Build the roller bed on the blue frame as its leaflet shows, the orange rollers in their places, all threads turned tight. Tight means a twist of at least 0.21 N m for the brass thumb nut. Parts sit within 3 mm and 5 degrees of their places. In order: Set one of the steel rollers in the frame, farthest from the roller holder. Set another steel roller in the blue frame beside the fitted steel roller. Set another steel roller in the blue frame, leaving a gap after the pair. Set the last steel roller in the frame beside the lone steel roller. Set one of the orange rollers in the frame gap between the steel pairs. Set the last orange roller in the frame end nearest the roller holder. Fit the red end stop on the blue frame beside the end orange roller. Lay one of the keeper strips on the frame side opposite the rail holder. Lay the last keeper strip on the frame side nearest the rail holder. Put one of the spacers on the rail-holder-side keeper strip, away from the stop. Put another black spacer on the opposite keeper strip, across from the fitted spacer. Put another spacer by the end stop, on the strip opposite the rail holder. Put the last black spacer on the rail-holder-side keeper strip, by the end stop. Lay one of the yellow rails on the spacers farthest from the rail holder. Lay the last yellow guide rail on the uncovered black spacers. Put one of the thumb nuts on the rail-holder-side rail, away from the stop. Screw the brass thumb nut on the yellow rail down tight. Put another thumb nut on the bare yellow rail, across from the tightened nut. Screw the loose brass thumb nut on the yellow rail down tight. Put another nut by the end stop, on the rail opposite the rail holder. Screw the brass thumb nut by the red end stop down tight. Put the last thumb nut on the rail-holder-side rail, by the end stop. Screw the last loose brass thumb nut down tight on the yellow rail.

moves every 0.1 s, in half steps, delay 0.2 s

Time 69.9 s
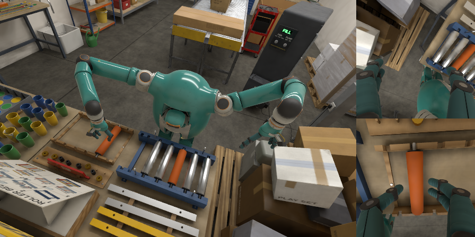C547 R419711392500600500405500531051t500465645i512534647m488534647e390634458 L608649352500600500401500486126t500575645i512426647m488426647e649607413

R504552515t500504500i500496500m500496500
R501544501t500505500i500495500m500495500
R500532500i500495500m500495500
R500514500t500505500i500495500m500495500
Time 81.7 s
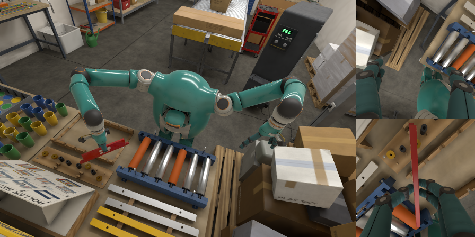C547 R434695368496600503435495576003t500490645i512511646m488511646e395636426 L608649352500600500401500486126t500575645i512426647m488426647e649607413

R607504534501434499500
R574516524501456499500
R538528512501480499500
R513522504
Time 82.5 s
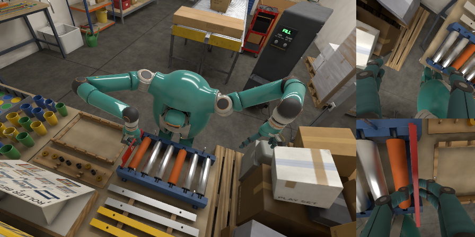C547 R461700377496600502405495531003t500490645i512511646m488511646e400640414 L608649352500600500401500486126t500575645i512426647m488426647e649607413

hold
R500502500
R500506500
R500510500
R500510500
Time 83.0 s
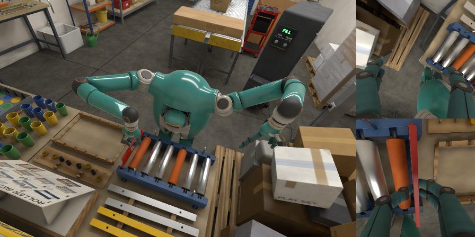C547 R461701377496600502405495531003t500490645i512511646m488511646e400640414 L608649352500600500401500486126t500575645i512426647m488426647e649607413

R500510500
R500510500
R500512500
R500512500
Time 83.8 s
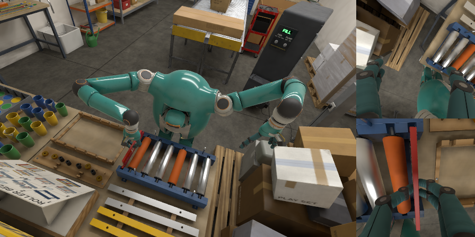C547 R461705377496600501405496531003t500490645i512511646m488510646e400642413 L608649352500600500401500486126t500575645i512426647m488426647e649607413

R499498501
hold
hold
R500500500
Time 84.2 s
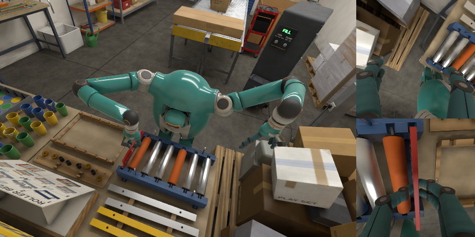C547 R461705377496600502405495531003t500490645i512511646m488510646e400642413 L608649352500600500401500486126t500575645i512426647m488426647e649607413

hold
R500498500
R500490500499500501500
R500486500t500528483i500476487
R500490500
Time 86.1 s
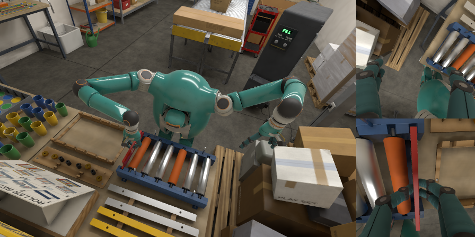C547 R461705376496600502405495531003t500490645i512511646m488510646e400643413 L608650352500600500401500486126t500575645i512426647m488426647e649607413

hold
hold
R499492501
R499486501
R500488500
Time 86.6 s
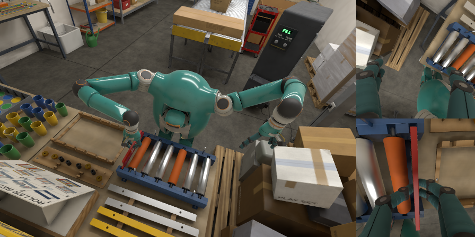C547 R461704376496600502405495531003t500490645i512511646m488510646e400643413 L608649352500600500401500486126t500575645i512426647m488426647e649607413

hold
hold
hold
R500502497
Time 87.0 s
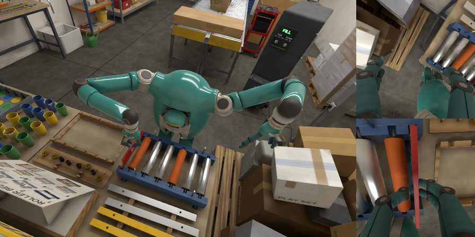C547 R461703376496600502405495531003t500490645i512511646m488511646e400642413 L608649352500600500401500486126t500575645i512426647m488426647e649607413

R501506496497500500500
R500510497i500475486
R500510500500500500500
R500510500
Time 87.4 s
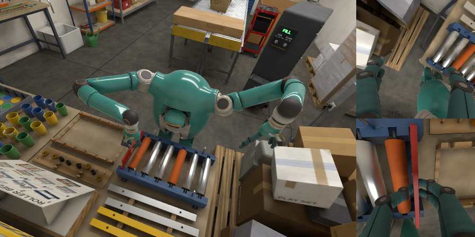C547 R461704376496600501405496531003t500490645i512511646m488511646e400642413 L608649352500600500401500486126t500575645i512426647m488426647e649607413

R501512499
R501512499
R500510500
hold
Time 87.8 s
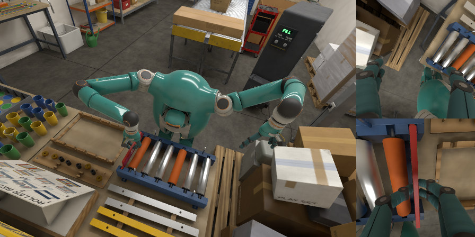C547 R461706376495600501405495531003t500490645i512511646m488511646e400644413 L608649352500600500401500486126t500575645i512426647m488426647e649607413

hold
hold
R500500500
hold
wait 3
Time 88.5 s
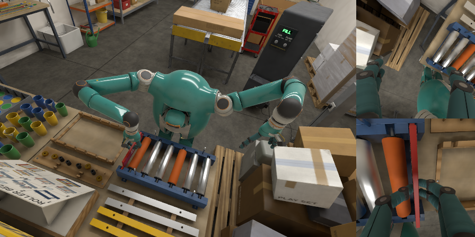C547 R461707376496600501405495531004t500490645i512511646m488511646e400644413 L608649352500600500401500486126t500575645i512426647m488426647e649607413

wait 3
Rt500520490i500482492m500483493
Rt500506497i500494498m500495498
Rt500499500i500501500m500501500
Rt500498500i500502500m500502500
Rt500497500i500503500m500503500
Rt500496500i500504500m500504500
Rt500493500i500506500m500506500
hold
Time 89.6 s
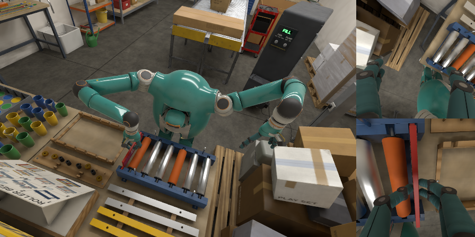C547 R461707376496600501405496531010t500487645i512514647m488514646e400644413 L608649352500600500401500486126t500575645i512426647m488426647e649607413

Rm500503500
hold
R500494500
R500474500
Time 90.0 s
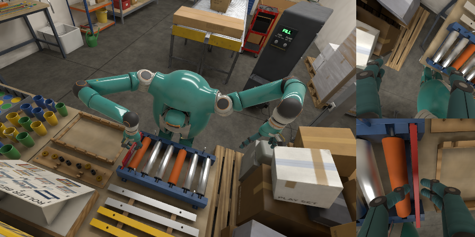C547 R461707376496600501405496531021t500481645i512519647m488519647e400644413 L608649352500600500401500486126t500575645i512426647m488426647e649607413

R500452500
R500428500
R500416500
R500428500
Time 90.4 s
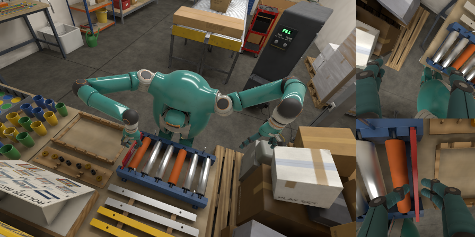C547 R461700376496600501405496531021t500480645i512519647m488519647e400639414 L608649352500600500401500486126t500575645i512426647m488426647e649607413

R500452500
R500478500
hold
R500500500
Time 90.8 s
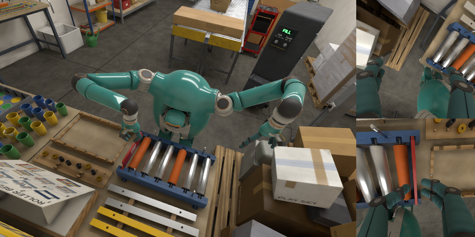C547 R461686376496600501405496531021t500480645i512519647m488519647e401634414 L608649352500600500401500486126t500575645i512426647m488426647e649607413

hold
B500500501
B500499507
B499498517
B498497528
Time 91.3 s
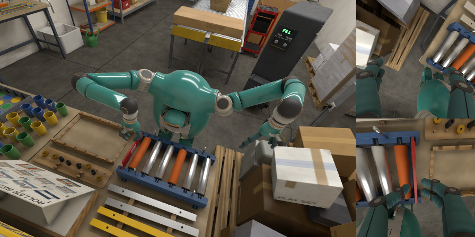C547 R462686375496600501405496530021t500480645i512519647m488519647e401634413 L609649353500600500401500485126t500575645i512426647m488426647e649607414

B497496539
B496494549
B495493559
B495492566
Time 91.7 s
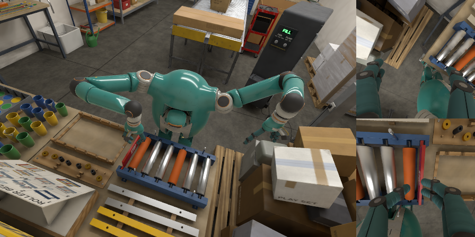C547 R469686370496600501402496519021t500480645i512519647m488519647e404634401 L618649364500600500403500474126t500575645i512426647m488426647e651607429

B495491572
B495491575
B495491579
B495491579
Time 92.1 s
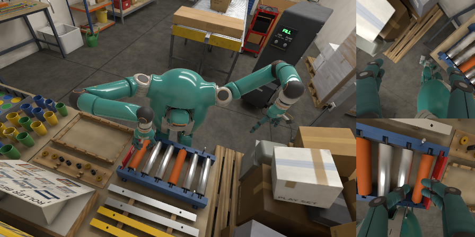C547 R483686362496600500400496499021t500480645i512519647m488519647e413634379 L630649387500600500411500455126t500575645i512426647m488426647e649607458

B495491578
B495491577
B495491573
B495492566
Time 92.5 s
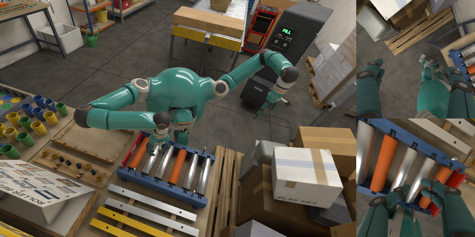C547 R500686357496600499403496475021t500480645i512519647m488519647e429634357 L637649416500600500424500435126t500575645i512426647m488426647e639607489

B496493558
B496494549
B497495540
B498497529
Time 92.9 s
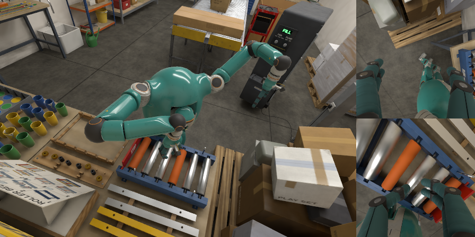C547 R514686356496600498409496458021t500480645i512519647m488519647e444634344 L638649438500600500437500423126t500575645i512426647m488426647e627607510

B499498518
hold
hold
R497500497500504500500t500499500i500501500m500501500 B500500500
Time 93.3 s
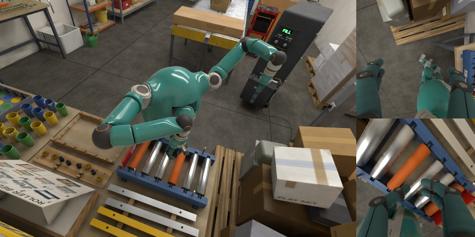C547 R519686356496600498412496453021t500480645i512519647m488519647e449634339 L638649446500600500441500419126t500575645i512426647m488426647e623607517

R486500489500520500500t500491500i500508500m500509500
R473502476500540500500
R456502462500566500500i500507500
R443502450499586499500
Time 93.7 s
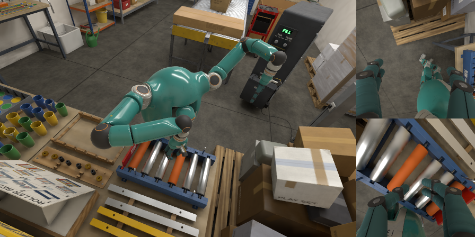C547 R516686354496600498406495467033t500474645i512524647m488524647e446634340 L638649446500600500441500419126t500575645i512426647m488426647e623607517

R437504444499594499500
R436504443501596499500
R434504444501598499500
R434502444500598500500e445488536
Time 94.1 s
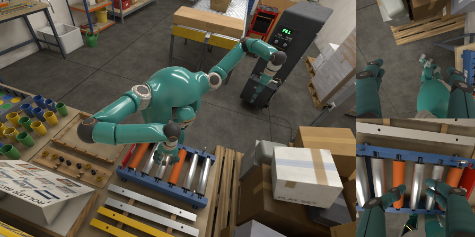C547 R503687342496600501406496533039t500471645i512527647m488527647e431633346 L638649445500600500441500419126t500575645i512426647m488426647e623607517

R434502444499600501500e451486536
R436502443499598501500
R436504443499598499500
R436506446499598499500
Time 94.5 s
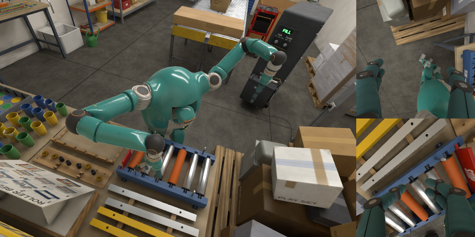C547 R489687330498600503451496587039t500471645i512527647m488528647e421631354 L638649446500600500441500419126t500575645i512426647m488426647e623607517

R444504454500592500500
R456504462500582500500
R470516474500554500500
R480526483499526501500
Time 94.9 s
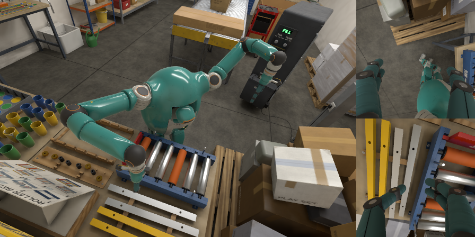C547 R477688320501600504518496598039t500471645i512527647m488528647e415631359 L638649445500600500441500419126t500575645i512426647m488426647e623607517

R491520492
R497506497500502500500
hold
R501500501
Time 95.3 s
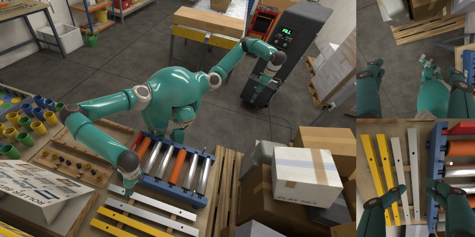C547 R474692317501600503529496596039t500471645i512527647m488528647e414632359 L638649445500600500441500419126t500575645i512426647m488426647e623607517

hold
hold
hold
R515518496
R532538490
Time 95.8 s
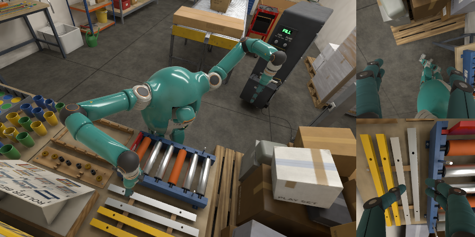C547 R474692318501600504529496596039t500471645i512527647m488528647e414632359 L638649445500600500441500419126t500575645i512426647m488426647e623607517

R545556485
R552564481e540522461
R555568481499500501500
R555566484
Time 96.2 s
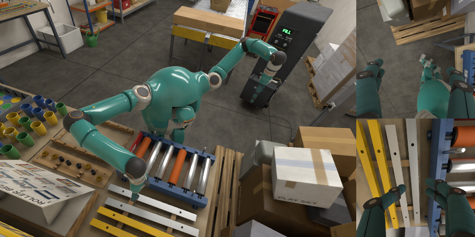C547 R483703315501600504529496596039t500471645i512527647m488528647e421636353 L638649445500600500441500419126t500575645i512426647m488426647e623607517

R545566488
R532564490
R517562494
R504558499t500503500i500496500m500496500
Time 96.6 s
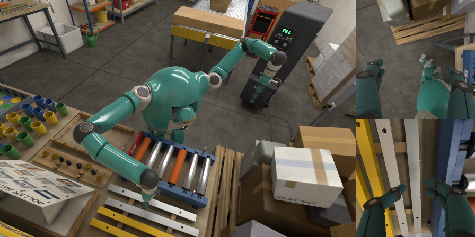C547 R493717312500600504529496596039t500471645i512527647m488528647e429643346 L638649445500600500441500419126t500575645i512426647m488426647e623607517

R499544499t500511500i500488500m500488500
R500532500i500488500m500488500
R500516500t500511500i500489500m500489500
Rt500504498i500496498m500497498
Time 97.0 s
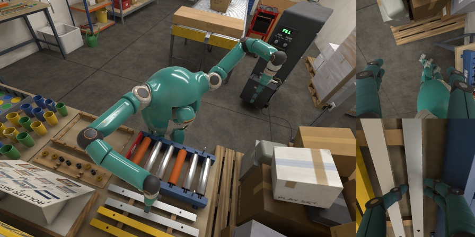C547 R493727312501600503529496596026t500478646i512521647m488521647e431648345 L638649446500600500441500419126t500575645i512426647m488426647e623607517

Rt500517492i500488494m500488494
Rt500527486i500479490m500480490
Rt500529485i500477490m500477490
Rt500529485i500476490m500476490
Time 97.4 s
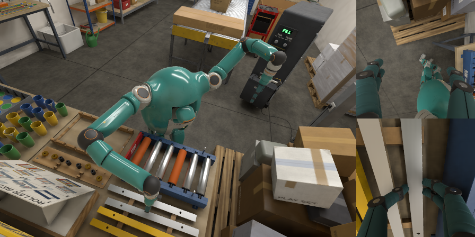C547 R493727312501600503529497596024t500479645i512520646m488520646e431648344 L638650445500600500441500419126t500575645i512426647m488426647e623607517

Rt500529486m500476491
hold
R500496500
R500474500
R500442500
R503412503
R504396510
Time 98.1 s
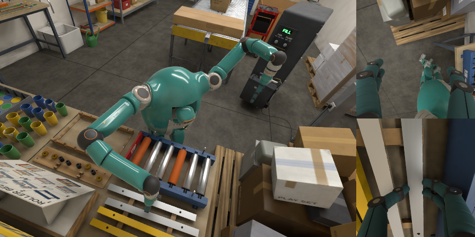C547 R493724312501600503529496596023t500479644i512520646m488520646e430646345 L638649445500600500441500419126t500575645i512426647m488426647e623607517

R510392524
R518400542
R528420566e502462507
R538436587
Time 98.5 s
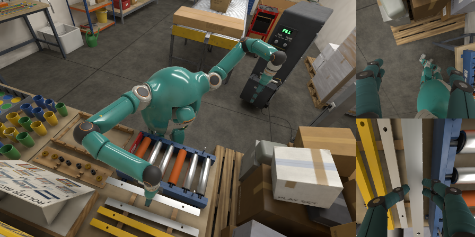C547 R495703315501600503529497596023t500479644i512520646m488520646e428638347 L638649445500600500441500419126t500575645i512426647m488426647e623607517

R547460604
R551480614500502500500
R553494621
R554498619
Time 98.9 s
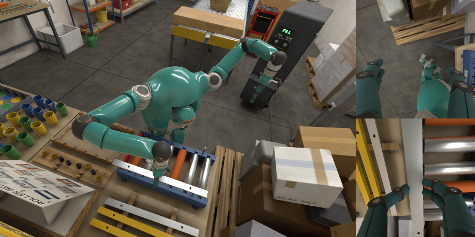C547 R503691335501600503529497596023t500479644i512520646m488520646e431632347 L638649445500600500441500419126t500575645i512426647m488426647e623607517

R554500619
R556500621e580488472
R551500617503502500500e593484476
R548500608
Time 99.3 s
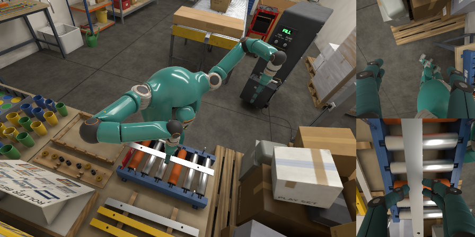C547 R515691360501600502530497595023t500479644i512520646m488520646e444631342 L638649445500600500441500419126t500575645i512426647m488426647e623607517

R534508577500502500500
R520514545
R509510520
hold
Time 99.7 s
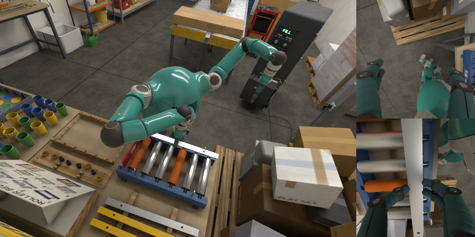C547 R523692381501600503531497595023t500479644i512520646m488520646e462629339 L638649446500600500441500419126t500575645i512426647m488426647e623607517

hold
hold
hold
hold
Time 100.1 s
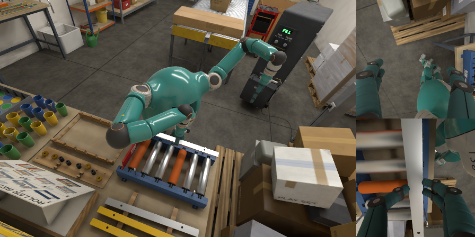C547 R524693382501600503531497595023t500479644i512520646m488520646e462630338 L638649445500600500441500419126t500575645i512426647m488426647e623607517

hold
R507502513501500499500
R512504525
R513506532501500499500
R513504530
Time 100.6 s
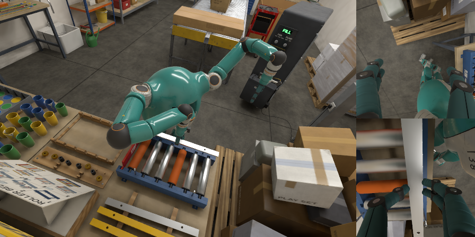C547 R525694385502600504531496595023t500479644i512520646m488520646e465630338 L638649445500600500441500419126t500575645i512426647m488426647e623607517

R509506520501500499500
R504508507
R500510500
R500510500
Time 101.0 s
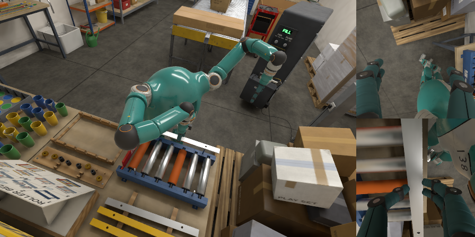C547 R527695389503600504531495595023t500479644i512520646m488520646e470631338 L638649446500600500441500419126t500575645i512426647m488426647e623607517

R500510500
R500508500
R500504500
hold
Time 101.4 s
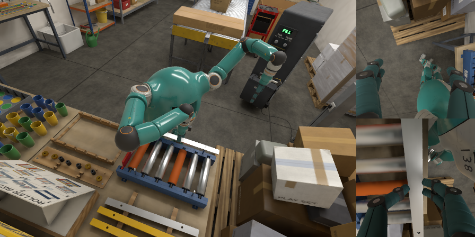C547 R527698389503600505531495595023t500479644i512520646m488520646e470632338 L638649445500600500441500419126t500575645i512426647m488426647e623607517

hold
R501516501
R501534501
R499546501499500499500
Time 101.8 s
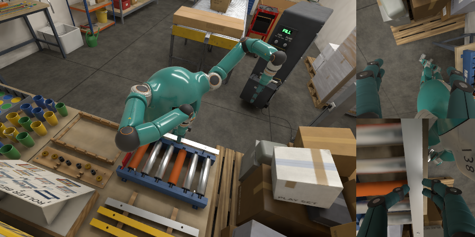C547 R527699389503600505531495595023t500479644i512520646m488520646e470633337 L638649446500600500441500419126t500575645i512426647m488426647e623607517

R500546500
R500540500
R501532501
R500524500e503512500
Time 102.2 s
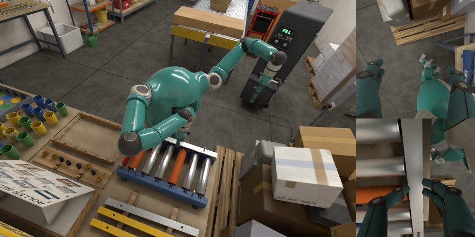C547 R527709389503600504531495595023t500479644i512520646m488520646e472640336 L638649445500600500441500419126t500575645i512426647m488426647e623607517

R500514500e500504500
R500506500e500502500
Rt500528486m500475489e500502500
R500498500
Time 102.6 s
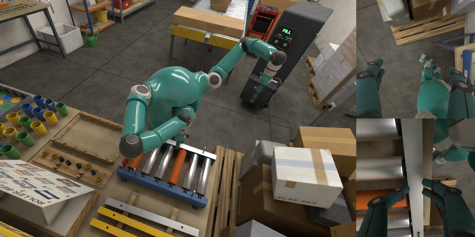C547 R527713389503600504531495595023t500479644i512520646m488520646e473643336 L638649445500600500441500419126t500575645i512426647m488426647e623607517

hold
R500500500t500522491i500482494m500481493
Rt500508497i500494498m500493498
Rt500499500i500501500m500501500
Rt500498500i500502500m500502500
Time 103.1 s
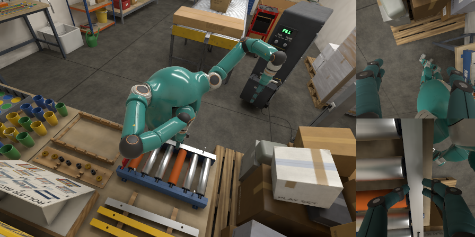C547 R527713389503600504531495595024t500479644i512520646m488520646e472643336 L638649445500600500441500419126t500575645i512426647m488426647e623607517

Rt500497500i500503500m500503500
Rt500497500i500504500m500504500
Rt500497500
Ri500503500m500503500
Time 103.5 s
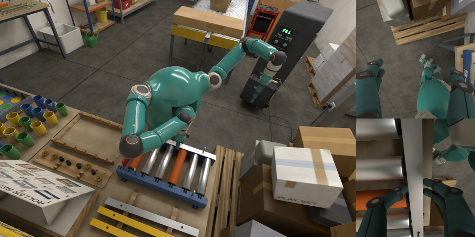C547 R527713389503600504531495595030t500476645i512523646m488523647e472643336 L638649445500600500441500419126t500575645i512426647m488426647e623607517

Rm500502500
Rt500499501
Rt500499501i500501500
hold
Rt500499500
R500496500
R500470500
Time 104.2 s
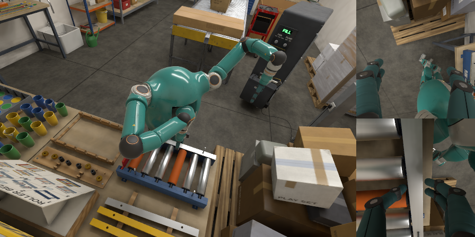C547 R527713389503600504531495595037t500473646i512527647m488527647e472643336 L638649445500600500441500419126t500575645i512426647m488426647e623607517

R499442499
R494416494
R487404482i500501500m500501500
R472414454
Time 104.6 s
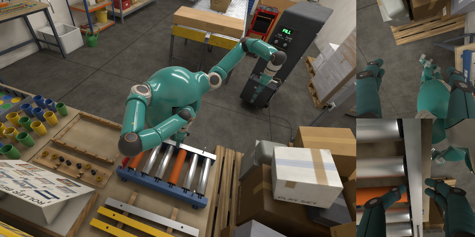C547 R527704389503600504531495595038t500472645i512527647m488527647e470635337 L638649445500600500441500419126t500575645i512426647m488426647e623607517

R455436426
R439466402501500501500
R432488389501498501500e375502534
R429500386
